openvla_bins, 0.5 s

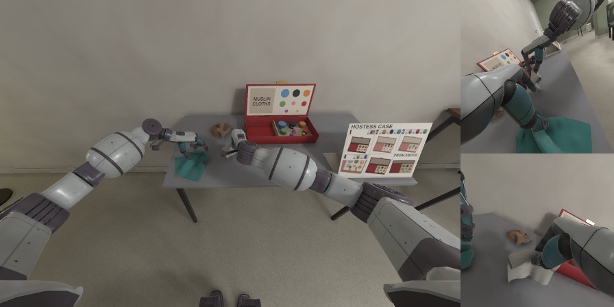R 21 -55 873, -13 27 95, 1 -96 27, 0, tips 21 46 155, 25 67 156, 9 56 78. L -176 -4 833, 34 65 68, -89 46 1, 53, tips 22 -8 153, 22 -108 155, 9 -54 93. Base. Head 0 48. Camera 732, 0 -67 -74

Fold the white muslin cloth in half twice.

128 151 119 145 128 128 0 128 128 128 128 128 128 128 128 128 128 128 128 128 128 128 114 128 128 128 128 128 128 128 128 128 128 128 128 128 128
